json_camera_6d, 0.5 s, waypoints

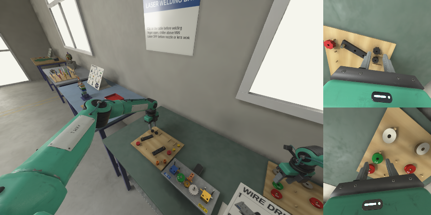R 605 366 581, 0 83 55, 100 2 -4, 51. L -72 150 911, 1 84 55, 61 -44 66, 36. Base. Camera 690, 0 -84 -55
{"right": {"position": [0.605, 0.366, 0.581], "rotation": [0.042, -0.552, 0.833, 0.999, 0.023, -0.035], "gripper": 0.051}, "left": {"position": [-0.072, 0.150, 0.911], "rotation": [-0.789, -0.331, 0.517, 0.614, -0.439, 0.656], "gripper": 0.036}, "base": [0.000, 0.000, 0.000]}

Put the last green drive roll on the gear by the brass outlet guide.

{"right": {"position": [0.605, 0.400, 0.603], "rotation": [0.042, -0.551, 0.833, 0.999, 0.023, -0.035], "gripper": 0.051}, "left": {"position": [-0.072, 0.150, 0.911], "rotation": [-0.789, -0.330, 0.518, 0.614, -0.440, 0.656], "gripper": 0.036}, "base": [0.000, 0.000, 0.000]}
